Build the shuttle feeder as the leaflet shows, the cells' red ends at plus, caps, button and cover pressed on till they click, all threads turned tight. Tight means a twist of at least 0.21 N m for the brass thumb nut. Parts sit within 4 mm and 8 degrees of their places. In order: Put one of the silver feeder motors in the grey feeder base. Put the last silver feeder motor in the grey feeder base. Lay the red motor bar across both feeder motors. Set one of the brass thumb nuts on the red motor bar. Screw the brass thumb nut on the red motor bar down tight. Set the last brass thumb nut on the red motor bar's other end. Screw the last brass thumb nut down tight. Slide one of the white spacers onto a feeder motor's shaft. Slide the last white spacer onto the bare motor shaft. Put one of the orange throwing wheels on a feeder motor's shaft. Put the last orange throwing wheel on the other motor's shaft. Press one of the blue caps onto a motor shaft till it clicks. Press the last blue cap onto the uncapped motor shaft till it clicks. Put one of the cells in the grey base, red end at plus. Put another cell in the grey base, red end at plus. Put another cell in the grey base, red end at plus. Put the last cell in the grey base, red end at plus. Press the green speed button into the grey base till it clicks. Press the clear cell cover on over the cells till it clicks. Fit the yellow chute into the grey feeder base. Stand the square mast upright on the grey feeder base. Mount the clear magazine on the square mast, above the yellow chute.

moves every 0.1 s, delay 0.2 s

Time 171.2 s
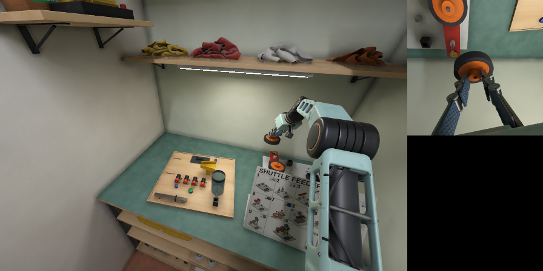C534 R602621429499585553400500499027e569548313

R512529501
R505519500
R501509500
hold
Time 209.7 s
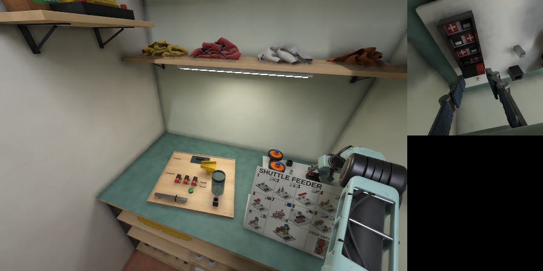C534 R663665399516586548406500533049e595569309

R500492501
R500494500
hold
hold
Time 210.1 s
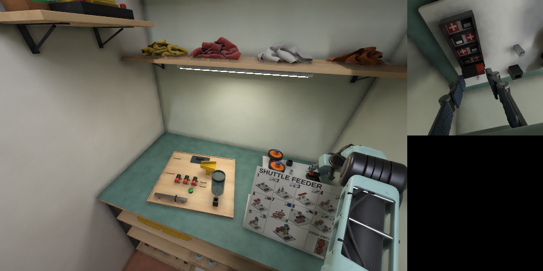C534 R663664399516587547406500533049e594568308

R500504500
R499507500
R500508500
R501505499
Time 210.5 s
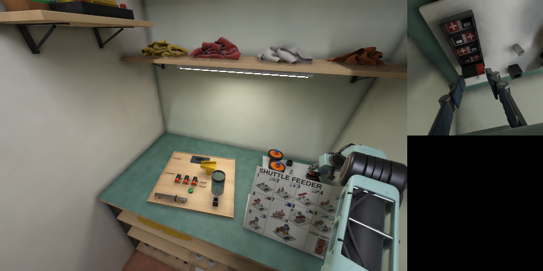C534 R663664399516587547406500533049e594568309

R501505499
R501506499
hold
hold
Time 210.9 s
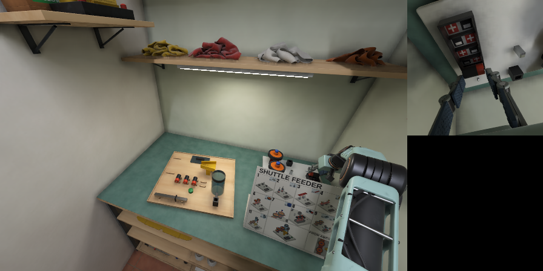C534 R663665399516586548406499533049e595569309

R501502499
R500498499
R500495499
R500491501
R500495500
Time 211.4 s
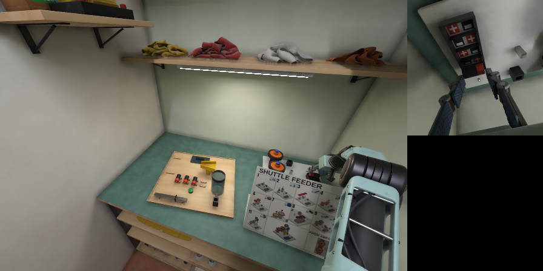C534 R663665398516587547406500533049e595569308

hold
hold
hold
R500503500
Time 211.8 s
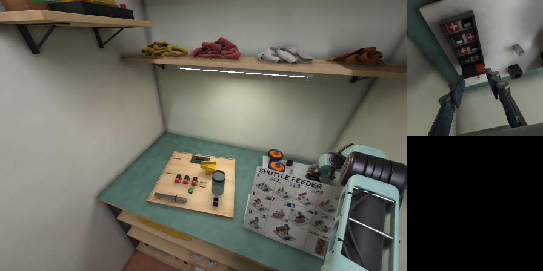C534 R663663398516587547406500533049e594568308

R500507499
R501507499
R501505499
R501504500
R500503500
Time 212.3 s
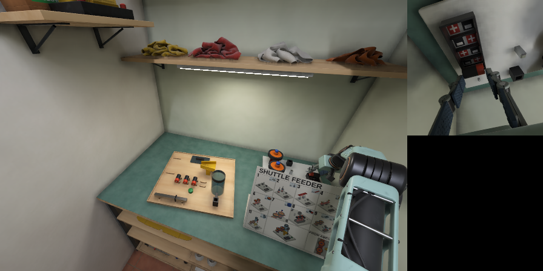C534 R663665398516587547406500533049e595569308

R500501500
hold
hold
hold
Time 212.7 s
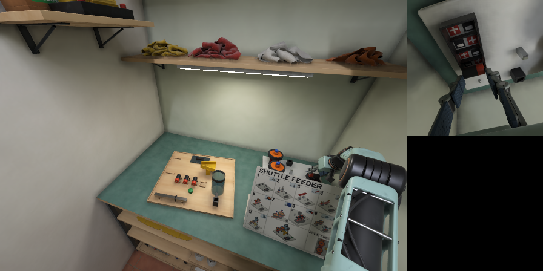C534 R663667398516587547406500533049e595570309

R500504500
R500508500
R500509500
R500507500500500500510
R500503500500500500507
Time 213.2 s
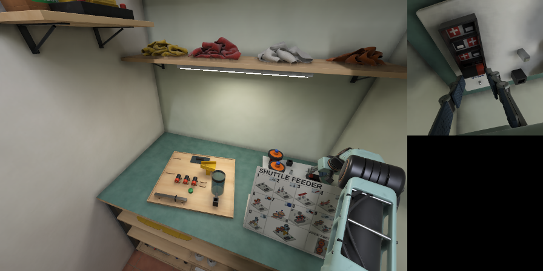C534 R663668398516587547406500533049e595571309

hold
hold
hold
hold
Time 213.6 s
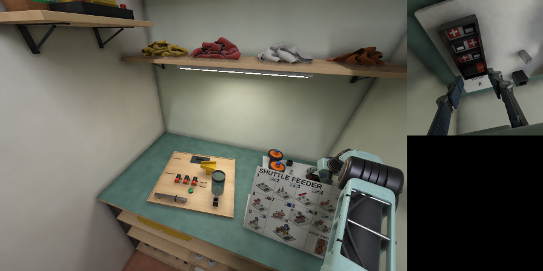C534 R663670398516587547406500533056e596572309

R499492500
R498482500
R494469500
R487461500
R475457499499497500500
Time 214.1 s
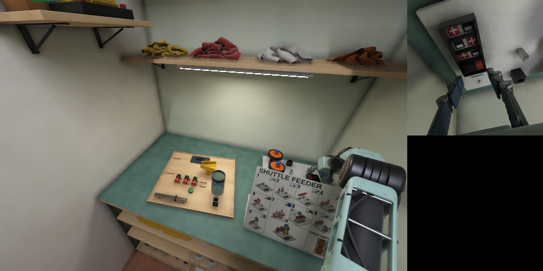C534 R663668398516587547406500533056e595569309

R465460499497493501500
R457468500496489501500
R453476499496488501500
R449481499496486501500
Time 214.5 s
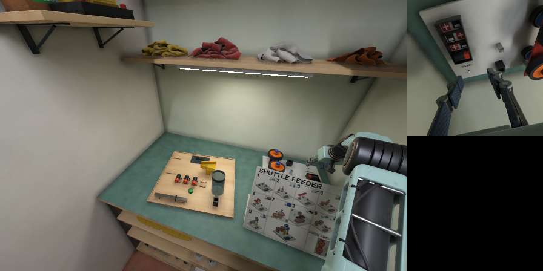C534 R653649398514587547404500528056e588554307

R445484499495485501500e483478494
R446489499494485501500
R445491500494483501503
R445493499494483500500
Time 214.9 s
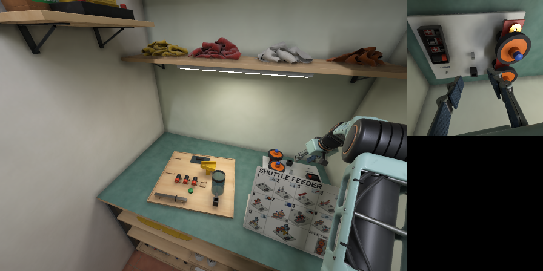C534 R634640398506590544401501511056e579542304

R444494499494482500503
R445495499494482500500
R447497499494482499500
R449498499494482499500
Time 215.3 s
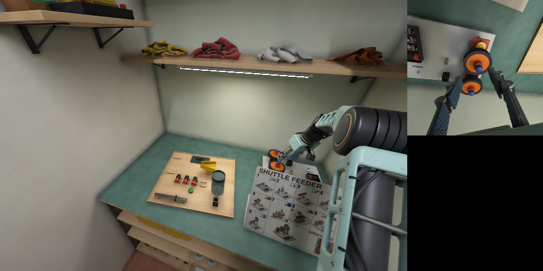C534 R607636398495593535401501483060e571536303

R449499499495482499503
R448499499495482498500
R449500499495483497500
R449500499495483497500
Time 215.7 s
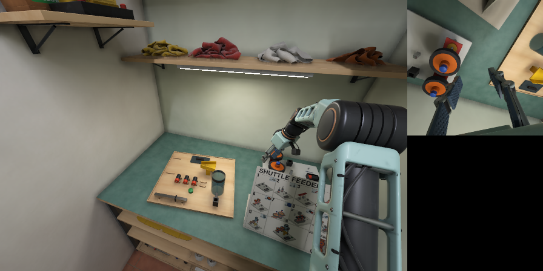C534 R587635397489596526408500460062e562533305

R450501499495483497500
R449501499496482497500e483503506
R447502499496482497503
R446504499496483496500
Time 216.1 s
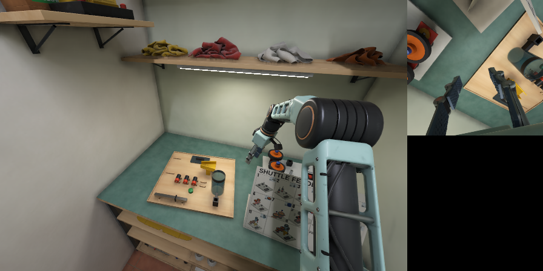C534 R562635397488598515424500435063e553533307

R446505499497483496500
R446506498497483496500
R446506499498484496500
R445510499498485496500
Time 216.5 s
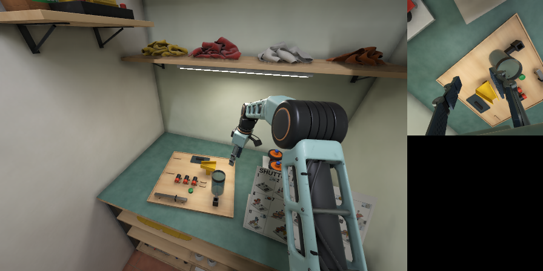C534 R538637397491599506444500417066e544535310

R448511499498486496500
R448515499498487497500
R449518499499488497500
R452525499500491497500
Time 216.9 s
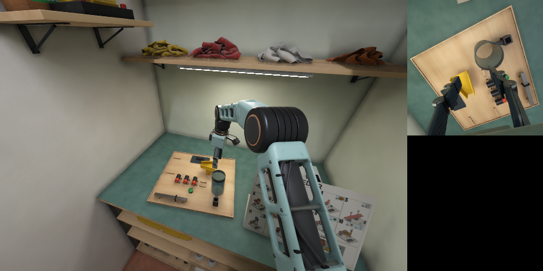C534 R515640397496600501465500406066e531540314

R456531499500494498500
R468537500
R479539500
R490531500501500501500
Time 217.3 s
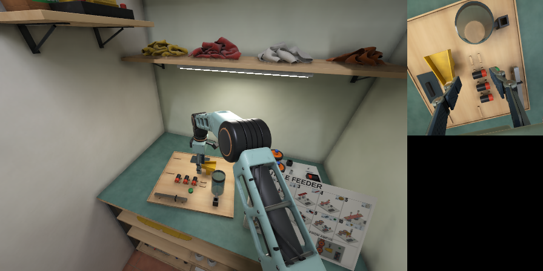C534 R494651396501600499479499402066e519550319

R496521500
R499509501
R500503500
hold
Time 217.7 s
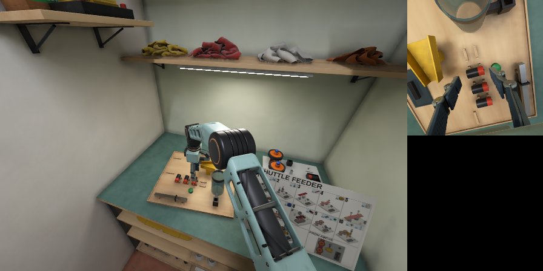C534 R488664396501600500479500402066e515558321

hold
R500507500
R500514500e503507504
R500517500
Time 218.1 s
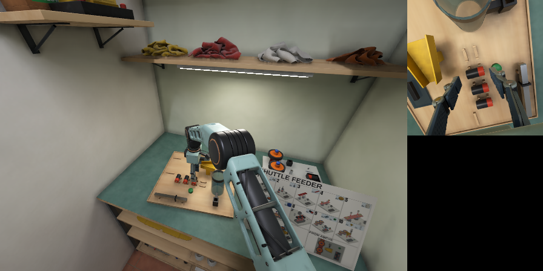C534 R488665396500600500479500402066e515558322

R501516501
R500513500
R499508500
R500504500
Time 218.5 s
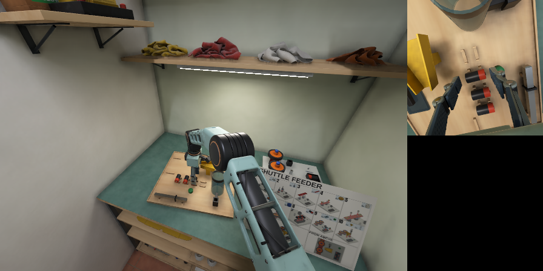C534 R488672397500600500479500402066e515562323

hold
R500500500
R500500499500500500460
R500500500500500500460
